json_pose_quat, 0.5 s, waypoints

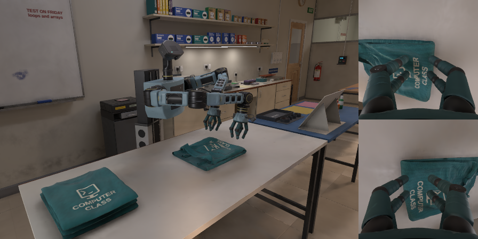R 522 -57 885, -9 -18 -98, -42 -89 21, 37, tips 18 -26 131, 19 27 131, -19 27 131, -19 -26 131. L 339 27 886, -9 -18 -98, 44 88 -20, 37, tips 19 27 131, 19 -27 131, -19 -27 131, -19 26 131. Base. Camera 756 -1333 1346, -41 87 -27, 91 42 -3
{"right": {"position": [0.522, -0.057, 0.885], "rotation": [0.100, 0.971, -0.218, -0.025], "gripper": 0.037, "thumb": [0.018, -0.026, 0.131], "index": [0.019, 0.027, 0.131], "middle": [-0.019, 0.027, 0.131], "ring": [-0.019, -0.026, 0.131]}, "left": {"position": [0.339, 0.027, 0.886], "rotation": [0.022, -0.227, -0.969, 0.097], "gripper": 0.037, "thumb": [0.019, 0.027, 0.131], "index": [0.019, -0.027, 0.131], "middle": [-0.019, -0.027, 0.131], "ring": [-0.019, 0.026, 0.131]}, "base": [0.000, 0.000, 0.000]}

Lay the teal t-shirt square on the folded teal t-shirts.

{"right": {"position": [0.536, -0.027, 0.872], "rotation": [0.102, 0.971, -0.217, -0.021], "gripper": 0.036, "index": [0.019, 0.026, 0.131], "middle": [-0.019, 0.026, 0.131]}, "left": {"position": [0.353, 0.058, 0.874], "rotation": [0.021, -0.225, -0.970, 0.094], "gripper": 0.036, "thumb": [0.019, 0.027, 0.132], "index": [0.019, -0.025, 0.131], "middle": [-0.019, -0.026, 0.131]}}
